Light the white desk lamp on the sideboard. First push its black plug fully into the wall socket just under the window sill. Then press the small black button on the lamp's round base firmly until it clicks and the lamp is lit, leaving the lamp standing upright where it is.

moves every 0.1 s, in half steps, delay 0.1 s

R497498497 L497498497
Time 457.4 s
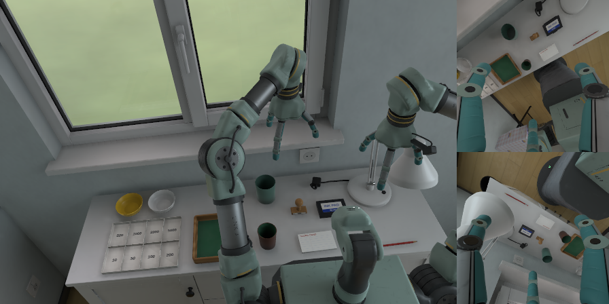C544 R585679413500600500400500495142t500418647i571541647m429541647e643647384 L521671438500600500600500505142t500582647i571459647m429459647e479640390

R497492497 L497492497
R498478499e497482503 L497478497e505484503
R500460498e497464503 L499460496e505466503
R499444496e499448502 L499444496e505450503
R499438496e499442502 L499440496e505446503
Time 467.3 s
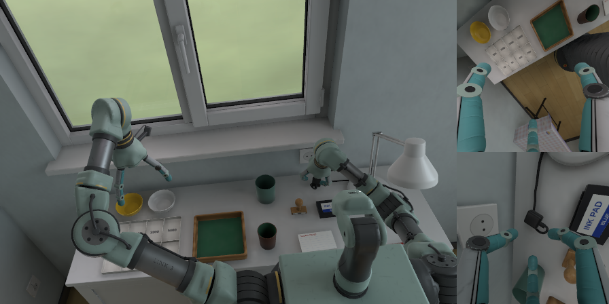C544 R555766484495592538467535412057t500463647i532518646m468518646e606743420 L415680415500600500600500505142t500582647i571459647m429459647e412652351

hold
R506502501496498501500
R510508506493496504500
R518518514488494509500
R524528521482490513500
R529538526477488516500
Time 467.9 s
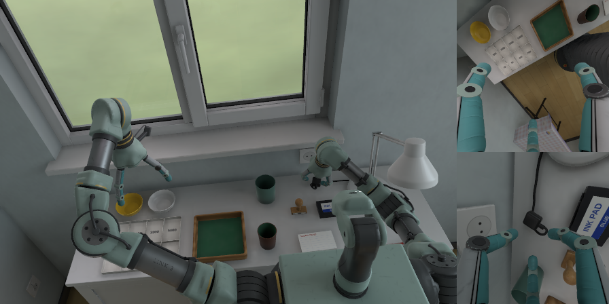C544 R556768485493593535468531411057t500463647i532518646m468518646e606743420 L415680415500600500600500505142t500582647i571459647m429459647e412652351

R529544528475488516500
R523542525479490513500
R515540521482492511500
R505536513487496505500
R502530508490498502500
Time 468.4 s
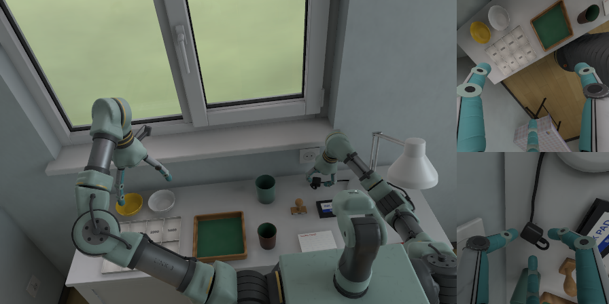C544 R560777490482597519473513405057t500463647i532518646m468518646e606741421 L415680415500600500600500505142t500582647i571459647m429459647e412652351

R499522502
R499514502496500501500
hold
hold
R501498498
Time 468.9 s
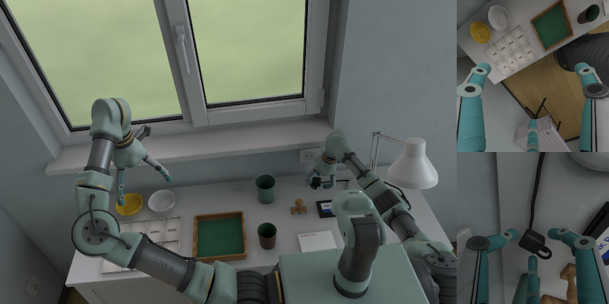C544 R560782491481597513473508404057t500463647i532518646m468518646e603740422 L415680415500600500600500505142t500582647i571459647m429459647e412652351

Rt500504500i497498500m503498500
Rt500512500i490494500m510494500
Rt500512500i490494500
Rt500505500i491495500m509495500
Ri498499499m501499499
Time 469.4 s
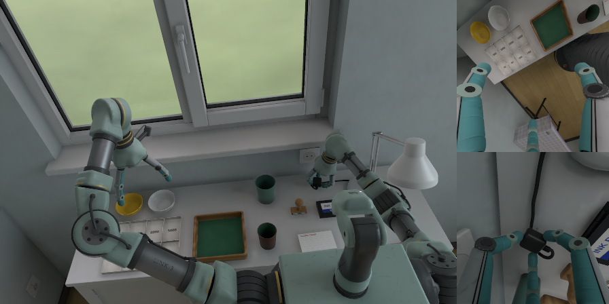C544 R560782492480597513473508404041t500473647i525514647m474515647e603740422 L415680415500600500600500505142t500582647i571459647m429459647e412652351

Rt500509496i489494495m511494495
Rt500518492i479489489m521489489
Rt500522490i473485485m527485485
hold
hold
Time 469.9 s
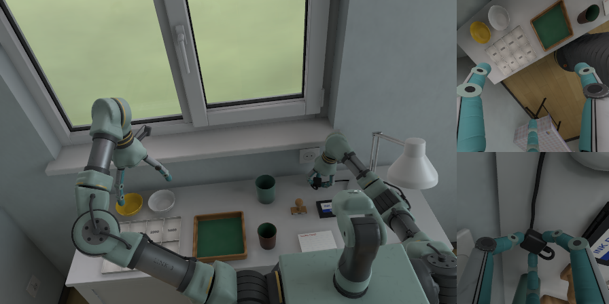C544 R560782492481597513473508404036t500476646i523513646m476513645e603740422 L415680415500600500600500505142t500582647i571459647m429459647e412652351

hold
hold
R501494496
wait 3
R503492495502500500500
R502484493506500499500
R503474487512498499500
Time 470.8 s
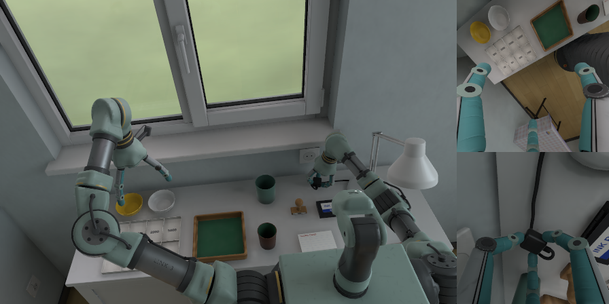C544 R560782491481597514473508404036t500476646i523513646m476513645e603740422 L415680415500600500600500505142t500582647i571459647m429459647e412652351

R502464485518498498500
R502458481526496498500
R500456482536496495500e527534477
R498458482546496495500i474486485m526487487
R494466485554494495500
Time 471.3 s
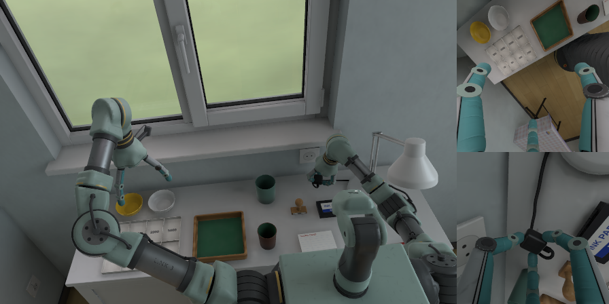C544 R560775490483595527475522406036t500475646i523513646m476513645e609744419 L415680415500600500600500505142t500582647i571459647m429459647e412652351

R493472487560494493500
R491478490566492492500
R490480492568492494500
R488482495570490493500
R490484500570490493500
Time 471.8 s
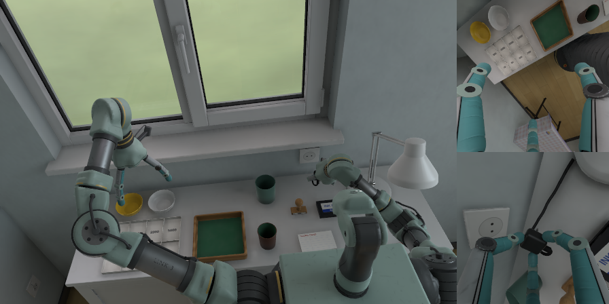C544 R560770489486577562481560422036t500476646i523513646m476514646e616755410 L415680415500600500600500505142t500582647i571459647m429459647e412652351

R489486505572490493500
R493492512572492493500
R494496516570492493500
R495498520570492491500
R493498522570492491500
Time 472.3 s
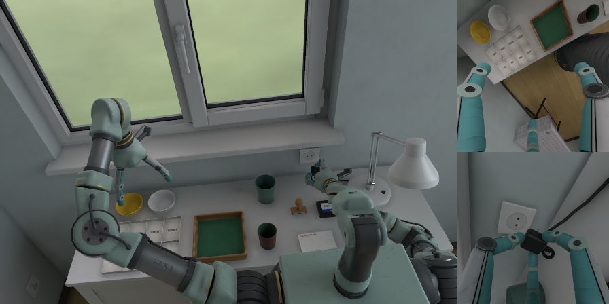C544 R557767491485539591488591459036t500476646i523513646m477514646e622764400 L415680415500600500600500505142t500582647i571459647m429459647e412652351

R493496520564492493500t500518492i473486485m525485487
R492498516556492493500
R495498512544494493500
R496498507532496494500
hold
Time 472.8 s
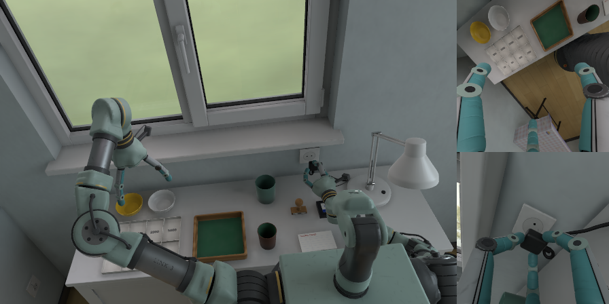C544 R556767496481500598494600499036t500476646i523513646m476514646e622770393 L415680415500600500600500505142t500582647i571459647m429459647e412652351

R500494500510498500500
hold
hold
R502496500
hold
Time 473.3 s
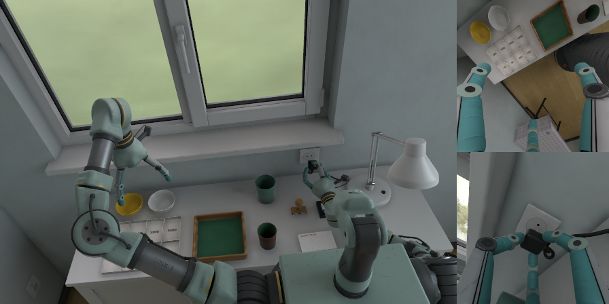C544 R555766497480492598496600507036t500476646i523513646m476514646e620771392 L415680415500600500600500505142t500582647i571459647m429459647e412652351

R502496500500500500500
Rm526486487
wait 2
R500496500t500519491i472486483m527486486
R501496504
R499496506500498502500
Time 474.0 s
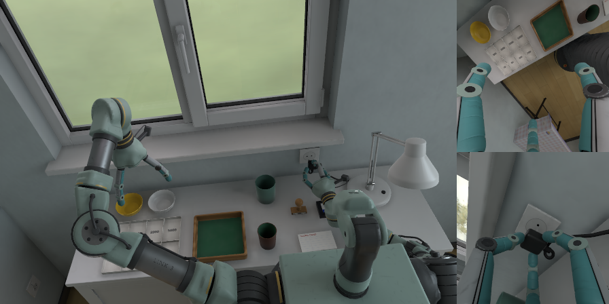C544 R556767497480492598496600507036t500476646i523514646m476514646e620771393 L415680415500600500600500505142t500582647i571459647m429459647e412652351

R498494511500496502500
R499496513t500520491i471485483m528485485
R499496513500496500500
R499496513
R499496513500496500500
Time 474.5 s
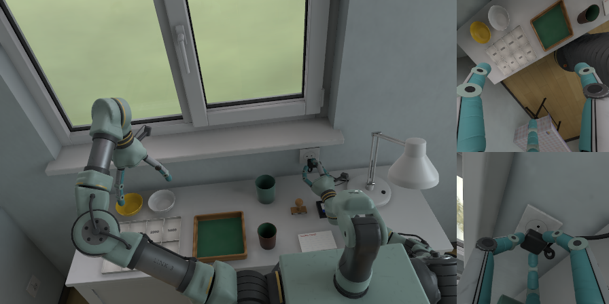C544 R555766499478492597495600507036t500476645i523514646m476514646e620770394 L415680415500600500600500505142t500582647i571459647m429459647e412652351

R499496513
R499496515500498502500t500518492m527486486
R499494513
R501496514
R501496512t500527485i462480472m536480475
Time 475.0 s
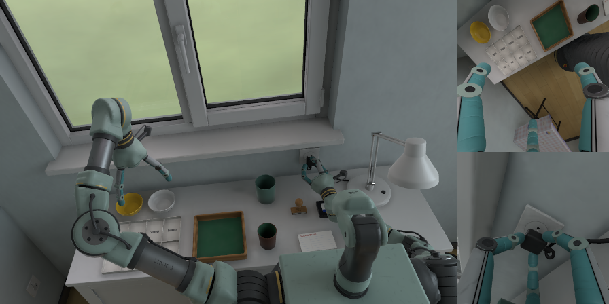C544 R555766502477492597495600507036t500476646i523514646m476514646e619768396 L415680415500600500600500505142t500582647i571459647m429459647e412652351

R499496515t500531482i458478467m540478470
R499496515i458478466
R498496515m540478470
R498496517i458477465
R498496519
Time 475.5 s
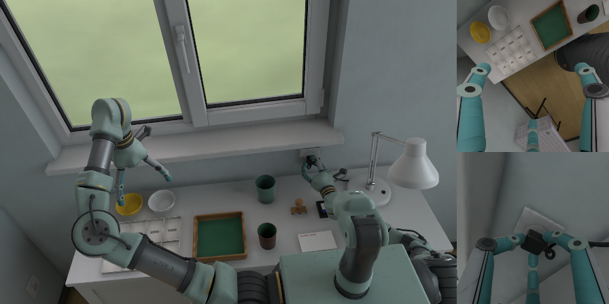C544 R555766505477492597495600507035t500477645i523514646m477514645e618768397 L415680414500600500600500505142t500582647i571459647m429459647e412652351

R498496519
R499496521
R498496525
R496496528t500531481i460476468m540477470
R497496532
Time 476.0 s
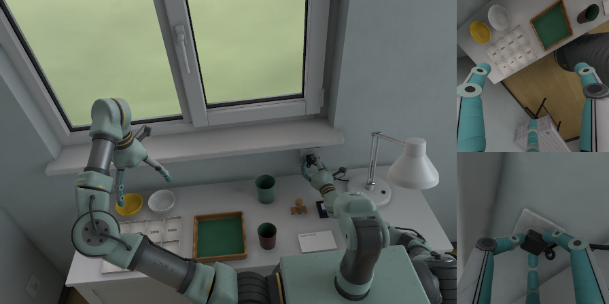C544 R555766506477492597495600507035t500477645i523513646m477513645e617767399 L415680414500600500600500505142t500582647i571459647m429459647e412652351

R497496532
R499498531
R500498535
R499498539i459482471m539477471
R501502504500500500500
